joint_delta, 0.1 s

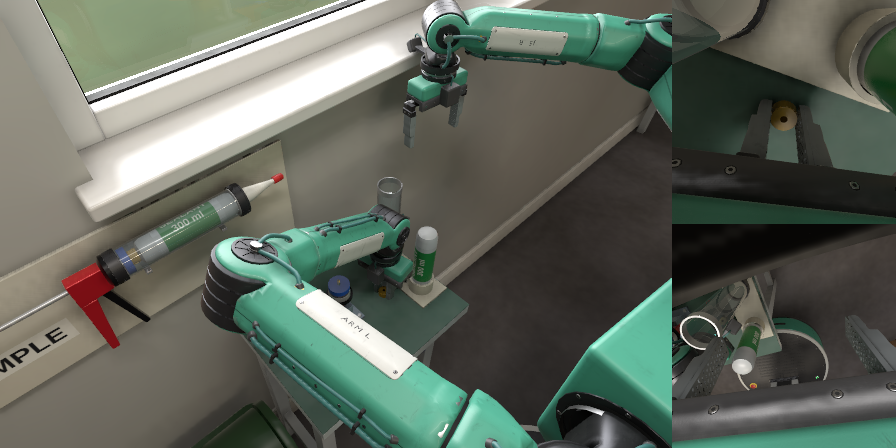R joints 107 27 -92 82 -76 97 -125, 648 -127 319, 0 0 -100, 0 -100 0, 110. L joints 95 20 -119 97 92 -61 2, 559 56 13, 0 -1 -100, -96 -29 0, 23. Torso joints 493. Base. Camera 98 443 844, 60 -36 -71, -55 -83 -5

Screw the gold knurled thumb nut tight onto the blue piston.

L505504503504504495507493 B500500500
